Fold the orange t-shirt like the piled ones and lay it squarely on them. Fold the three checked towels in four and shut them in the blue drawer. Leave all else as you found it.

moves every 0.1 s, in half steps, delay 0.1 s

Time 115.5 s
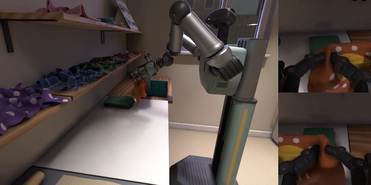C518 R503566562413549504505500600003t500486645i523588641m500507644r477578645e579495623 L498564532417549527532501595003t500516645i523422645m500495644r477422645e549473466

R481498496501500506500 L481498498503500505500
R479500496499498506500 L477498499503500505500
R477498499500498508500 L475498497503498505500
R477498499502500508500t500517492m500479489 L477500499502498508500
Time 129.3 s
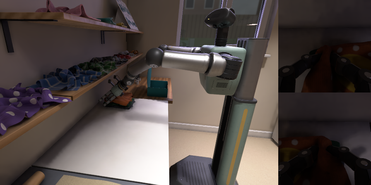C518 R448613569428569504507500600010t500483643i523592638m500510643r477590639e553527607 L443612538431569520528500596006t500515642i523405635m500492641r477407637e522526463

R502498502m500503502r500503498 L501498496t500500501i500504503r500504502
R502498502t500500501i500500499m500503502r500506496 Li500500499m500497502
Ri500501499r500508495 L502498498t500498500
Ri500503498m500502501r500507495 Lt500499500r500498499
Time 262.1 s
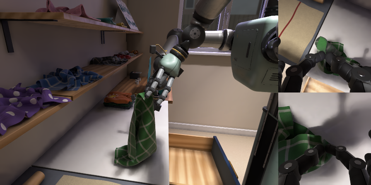C518 R504606435469595506518500598000t500491645i523578645m500508647r477578645e552501490 L509546389439579489483500598000t500510645i523422645m500494648r477423645e560448338

R511480520501500504500 L502496502500504500500
R517470529501500506500 L504494501500504500500
R520464535502500508500 L505492503500506498500
R522456542502500508500 L503492503500508498500
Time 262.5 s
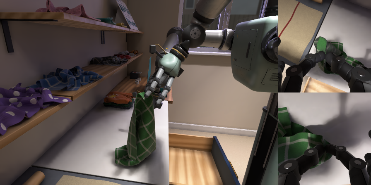C518 R506602439467594507518500598000t500491645i523577645m500508647r477578645e552498494 L509545389439579491485500599000t500510645i523422645m500494648r477423645e561448336

R522452544502500510500 L502492502500506498500e500514480
R522450544502500510500 L502490502500506498500e497518478
R522450544502500510500 L502490502500508498500e497518478
R522448544502500510500 L503490503500508500500e500514480
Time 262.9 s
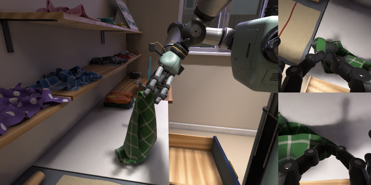C518 R510592448460591507518500598000t500491645i523578645m500508647r477578645e555491504 L509544389441580494490500599000t500510645i523422645m500494648r477423645e562450332

R523448540502500510500 L503492503500506500500
R521446540502500510500e522458534 L503490503500506498500
R521446538502500510500 L503488503500508498500
R520446535502500510500e524454527 L503488503502508498500
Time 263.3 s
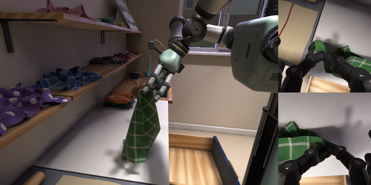C518 R514580457453588509518500598000t500491645i523578645m500508647r477578645e559482513 L509542390441581497495500600000t500510645i523422645m500494648r477423645e563452328

R520444535502500510500e529440520 L503490503502508498500
R520442535502500510500e533440519 L503490503500508498500
R519444533502500508500 L503488503500508498500
R517442533502500508500e536454523 L503488503500508498500
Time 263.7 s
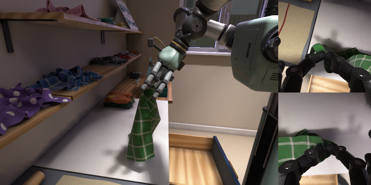C518 R518568464447584510518500598000t500491645i523578645m500508647r477578645e565470519 L509540390443582501502500600000t500510645i523422645m500494648r477423645e565453324

R517440531502500508500e542440513 L503488505500508498500
R519440529502500510500e542446513 L503488505500508498500
R519438529502502510500e542460522 L503486503500510498500
R518436527502500508500e542468525 L503486505500510498500
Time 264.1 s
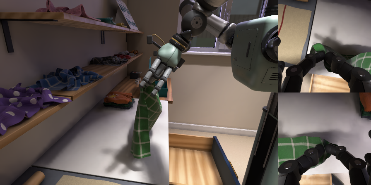C518 R521556471441580510518500598000t500491645i523578645m500508647r477578645e574458523 L509538391444583504508500600000t500510645i523422645m500494648r477423645e567454322

R516438525502500508500e544468525 L503486505500508498500e498512490
R515442523502500508500e546462514 L503486505500508498500e496518491
R513448520502500508500e548458506 L503490505500508498500e496516491
R511458514e538468506 L503490503500506498500e497508497
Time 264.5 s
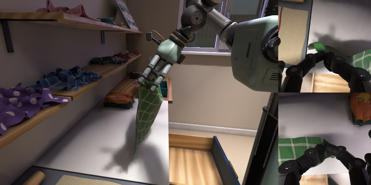C518 R524542476436576511518500598000t500491645i523578645m500508647r477578645e584450528 L510536392446584508515500599000t500510645i523422645m500494648r477423645e567456319

R508470508501500504500e522486507 Le498504498
R506484507 L502496502
hold
hold
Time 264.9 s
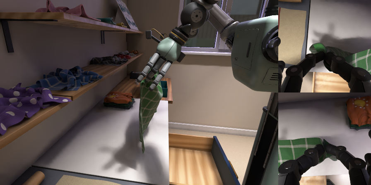C518 R526536478434574512518500598000t500491645i523578645m500508647r477578645e591445530 L510534393448585509517500598000t500510645i523422645m500494648r477423645e567457318

R502498500
hold
hold
hold
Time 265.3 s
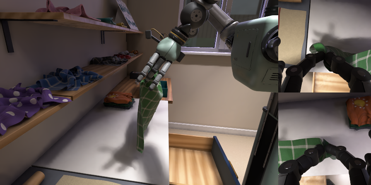C518 R525536479434574512518500598000t500491645i523578645m500508647r477578645e591445530 L510534393448585509517500598000t500510645i523422645m500494648r477423645e567457318

hold
hold
hold
hold
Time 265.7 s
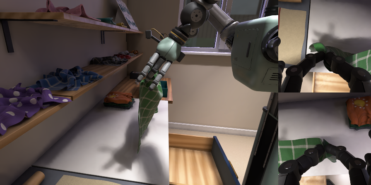C518 R525536479434574512518500598000t500491645i523578645m500508647r477578645e591445530 L510534393448585509517500598000t500510645i523422645m500494648r477423645e567457318

hold
hold
hold
hold
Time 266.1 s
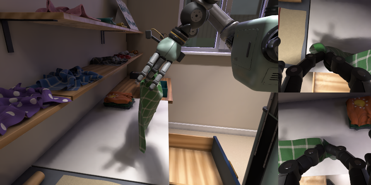C518 R525536479434574512518500598000t500491645i523578645m500508647r477578645e591445530 L510534393448585509517500598000t500510645i523422645m500494648r477423645e567457318

hold
hold
hold
hold
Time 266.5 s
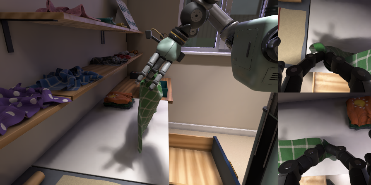C518 R525536479434574512518500598000t500491645i523578645m500508647r477578645e591445530 L510534393448585509517500598000t500510645i523422645m500494648r477423645e567457318

hold
hold
hold
hold
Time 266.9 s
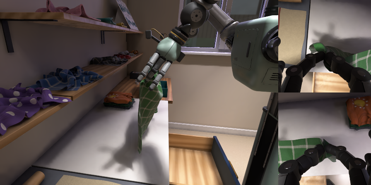C518 R525536479434574512518500598000t500491645i523578645m500508647r477578645e591445530 L510534393448585509517500598000t500510645i523422645m500494648r477423645e567457318

hold
hold
hold
hold
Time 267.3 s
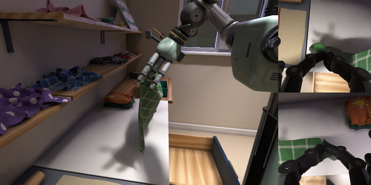C518 R525536479434574512518500598000t500491645i523578645m500508647r477578645e591445530 L510534393448585509517500598000t500510645i523422645m500494648r477423645e567457318

R493498508 L493498504
R483498516 L482498504500500498500
R473500524500500498500 L471500506499500496500
R466502530 L461500509499500496500
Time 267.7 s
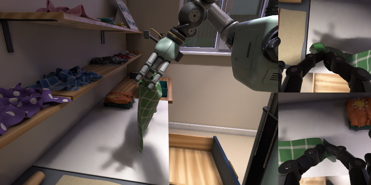C518 R524535480434574512518500598000t500491645i523578645m500508647r477578645e591446532 L508534393448585509517500598000t500510645i523422645m500494648r477423645e566457319

R460502531500500498500 L453502510499500496500
R457502530500500498500 L451502511499500496500
R455500528500500498500 L451502509499500496500
R457500526500500498500e494516510 L452502506499500496500e480496529
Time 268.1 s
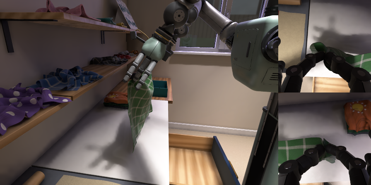C518 R514536486436575512518500598000t500491645i523578645m500508647r477578645e590451537 L498535395451587509517500598000t500510645i523422645m500494648r477423645e562458323

R456502522e490514502 L452502506499500496500
R453504519e484516500 L450502507
R450506517e481518498 L448506505
R452506515 L449508503500500500500
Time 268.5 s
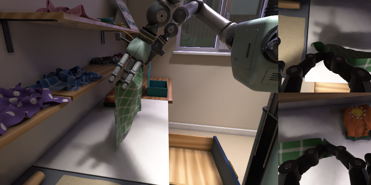C518 R504537491436576512518500598000t500491645i523578645m500508647r477578645e588454539 L486536396454588508518500598000t500510645i523422645m500494648r477423645e557458329

R461508511 L460510503498500498500
R475510508 L474510502
R489514505 L490514500500500498500
R502518502 L502516500
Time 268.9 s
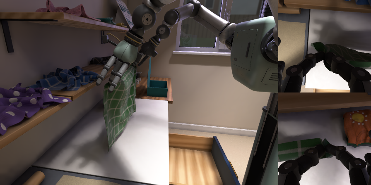C518 R494540494436576512518500598000t500491645i523578645m500508647r477578645e585457538 L477539397455589508518500598000t500510645i523422645m500494648r477423645e553459334

R510522498 L510524498500500498500
R512528497 L514528497500500498500
R514530497500500498500 L514528497500500498500
R518530498 L516528499499500496500
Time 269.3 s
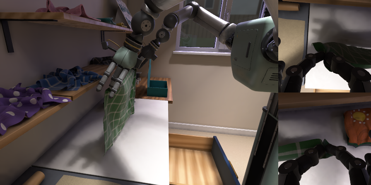C518 R495545494436576512518500598000t500491645i523578645m500508647r477578645e583460538 L478544396457590508518500598000t500510645i523422645m500494648r477423645e552462333

R524528497 L524528497
R530526496500500498500 L530526496500500498500
R536526494 L536524494
R539526493500500498500 L539524493502500498500e496528480
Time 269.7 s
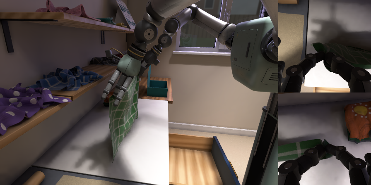C518 R500552493437577512518500598000t500491645i523578645m500508647r477578645e582462539 L482551396459591507518500598000t500510645i523422645m500494648r477423645e551464332

R541526493 L543528493e496530480
R541526493500500498500 L543528491499500496500e499520484
R541530493499500496500 L541528493e500514490
R539530493e493506495 L539528493500500498500e502512489
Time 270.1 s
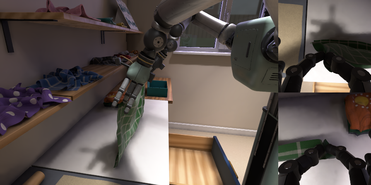C518 R508558491438578511518500598000t500491645i523578645m500508647r477578645e582464540 L491557394461592507518500598000t500510645i523422645m500494648r477423645e551469327

R541530493500500498500 L541530493500500498500
R539528493500500498500 L539528493500500498500
R538530494 L538530494499500496500e495524489
R538532494500500498500 L538530494e495534485
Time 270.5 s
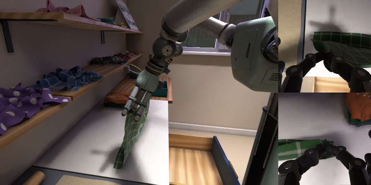C518 R517565490440579511518500598000t500491645i523578645m500508647r477578645e580465539 L499563393462592507517500598000t500510645i523422645m500494648r477423645e552471324

R538534494499500496500 L539532493500500498500
R538532494e484528501 L539532493
R539530491500500498500e483538506 L538530494500500498500
R539532493e482536502 L539530493
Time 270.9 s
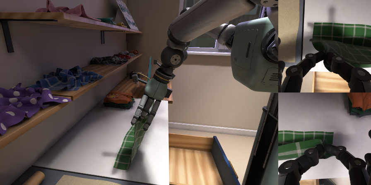C518 R524572489441580511518500598000t500491645i523578645m500508647r477578645e578469539 L507571391463593506518500598000t500510645i523422645m500494648r477423645e552477321

R538532494500500498500e482526494 L539532493500500498500
R537532492e481520490 L538532494499500496500
R536532494500500498500e481522486 L536530494
R532528495e483518489 L532526495e498528490
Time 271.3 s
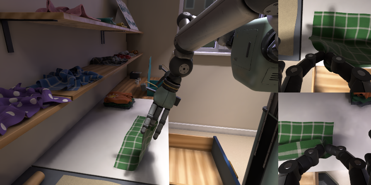C518 R532579487442581511518500598000t500491645i523578645m500508647r477578645e573475537 L515578390465594506517500598000t500510645i523422645m500494648r477423645e551480320

R526522496500500498500e488514490 L528522496e497534488
R520514496 L520514496500500498500e498526492
R512506497 L510506498
R506502501 L504502501
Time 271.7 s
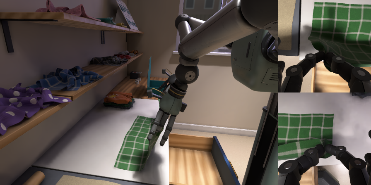C518 R538584486443582511518500598000t500491645i523578645m500508647r477578645e570478535 L520583389466594506517500598000t500510645i523422645m500494648r477423645e551486318

hold
hold
hold
hold
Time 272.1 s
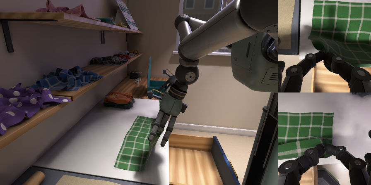C518 R538585486443582511518500598000t500491645i523578645m500508647r477578645e570478534 L520584389467594506518500598000t500510645i523422645m500494648r477423645e551486318

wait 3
R496502501 L496502501
R488506503500500498500 L490508502
R482510504499500496500e510526528 L485514505500500498500
R477514505499500494500e514540538 L477518507
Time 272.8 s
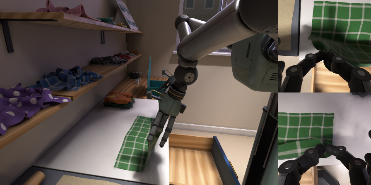C518 R537586486444582511518500598000t500491645i523578645m500508647r477578645e570479535 L519585389467594506518500598000t500510645i523422645m500494648r477423645e550487319

R473518508497500495500 L473522508500500498500
R469520509497500495500 L473526506500500498500
R470520504499500494500 L473524506500500498500
R470522504499500494500 L473524506499500496500
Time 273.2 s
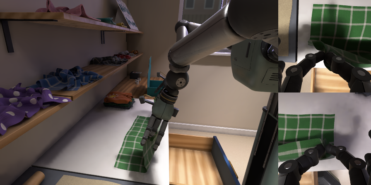C518 R530590488448585509518500598000t500491645i523578645m500508647r477578645e573486541 L513590390468595505517500598000t500510645i523422645m500494648r477423645e548489321

R472524504499500494500 L473524506499500496500
R471526506499500494500 L473524506499500496500
R473526506499500494500 L475522506
R473526506499500494500 L475524506500500498500
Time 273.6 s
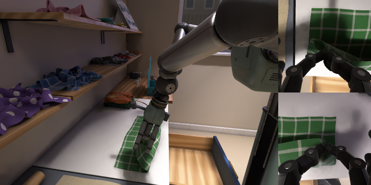C518 R524596489452587509518500598000t500491645i523578645m500508647r477578645e572490542 L507596392472596505517500598000t500510645i523422645m500494648r477423645e545492325

R475528506499500494500 L477522505499500496500
R473528506499500494500 L479522505499500496500
R473528506499500494500 L479520505499500496500
R474530504499500494500 L479520505
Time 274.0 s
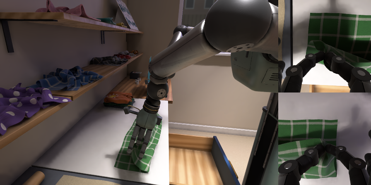C518 R517602490456590508518500598000t500491645i523578645m500508647r477578645e571494541 L501601393474597504517500598000t500510645i523422645m500494648r477423645e542495329

R474530504499500494500 L480518504499500496500
R476530503 L482518504
R477528505497500497500 L483518506499500496500e489506523
R479530505499500494500 L483518506499500496500e486506530
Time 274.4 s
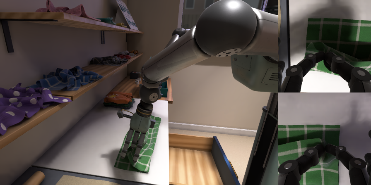C518 R511609491460591508518500598000t500491645i523578645m500508647r477578645e568498538 L496606394477597504518500598000t500510645i523422645m500494648r477423645e539497333

R477532505499500494500 L481516506499500496500
R479532505499500496500 L482518504499500496500
R480530504499500496500 L484516501
R484526501 L488514503500502498500
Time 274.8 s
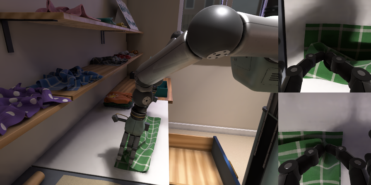C518 R506617492464593507518500598000t500491645i523578645m500508647r477578645e566503535 L492610395481598503517500598000t500510645i523422645m500494648r477423645e537499338

R490520502500500498500 L492510502
R494514501 L494506501500500498500
R498506500 L498502500
hold
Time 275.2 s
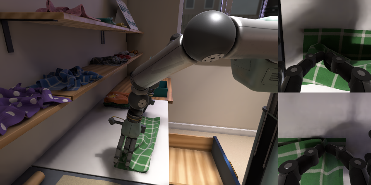C518 R503622492466594507518500598000t500491645i523578645m500508647r477578645e564507533 L489613395482598503518500598000t500510645i523422645m500494648r477423645e536501341

hold
hold
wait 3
L502498498
hold
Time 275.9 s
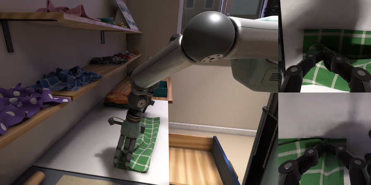C518 R503622492466594507518500598000t500491645i523578645m500508647r477578645e564507533 L489613395483598503518500598000t500510645i523422645m500494648r477423645e536501341

L502498500
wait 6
L506494501500498500500
L512490499
L518486498500496500500
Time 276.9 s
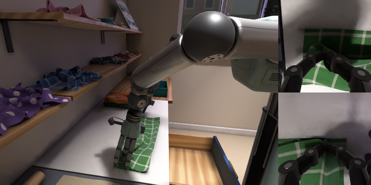C518 R503622492466594507518500598000t500491645i523578645m500508647r477578645e564507533 L489613395483598503517500598000t500510645i523422645m500494648r477423645e536501341

L524484497500494500500
L528486496500494500500
L530488497500494500500
L530494497500492500500
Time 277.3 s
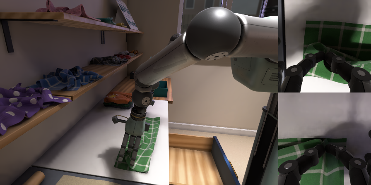C518 R503622492466594507518500598000t500491645i523578645m500508647r477578645e564507533 L494610394483598502514500599000t500510645i523422645m500494648r477423645e537499338

L528496496500492500500
L524498497500494500500
L518498498500496500500
hold
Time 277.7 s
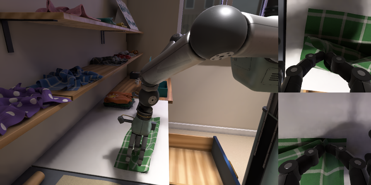C518 R503622492466594507518500598000t500491645i523578645m500508647r477578645e564507533 L499609394482598502509500600000t500510645i523422645m500494648r477423645e538499335

hold
hold
R504494501 L506492501500498500500
R506490501 L512484499500496500500
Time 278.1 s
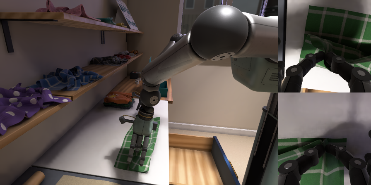C518 R503622492466594507518500598000t500491645i523578645m500508647r477578645e564507533 L500609393483598501508500600000t500510645i523422645m500494648r477423645e538499335

R510484500 L516476499500494500500
R514480497 L520470498500494500500
R518476496500500502500 L524464499500492500500
R520474496e503480505 L528462498500492500500e503492497
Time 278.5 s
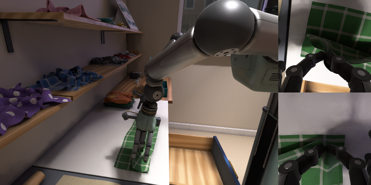C518 R505618492466594506518500598000t500491645i523578645m500508647r477578645e565505534 L504604393482598501503500600000t500510645i523422645m500494648r477423645e539497334

R522472497500500502500 L531462499500492500500e505478495
R524470497500500502500 L530462497500490500500
R528466496500500502500 L533460499500488500500
R532462495501500504500 L537458500500488502500
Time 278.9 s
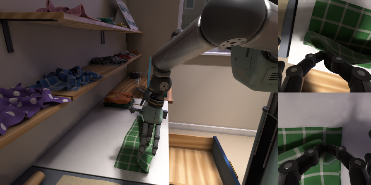C518 R509612491464593507518500598000t500491645i523578645m500508647r477578645e567500536 L510596393482598499496500600000t500510645i523422645m500494648r477423645e541492331

R533460493 L536458498501486504500
R531468493500500502500 L533464499499484504500
R518482496500500502500 L518484500498482502500
R504496501500500502500 L503506503500482500500
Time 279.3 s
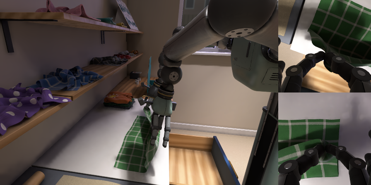C518 R516605489462592507518500598000t500491645i523578645m500508647r477578645e569495539 L517588392479598497484500599000t500510645i523422645m500494648r477423645e543488329

R492510502 L487526505500480500500
R486518501 L477538505500478500500
R484522503500500498500 L473540506500478498500
R482520504 L473534506502480498500
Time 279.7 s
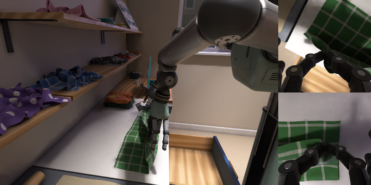C518 R513608490462592507518500598000t500491645i523578645m500508647r477578645e569497539 L513595393481598493469500595000t500510645i523422645m500494648r477423645e540491334

R482520504500500498500 L471530508502480498500
R484522503499500496500 L469526509502480498500
R483524506 L467526507502482498500
R481524506500500498500 L467526507502482498500e488514529
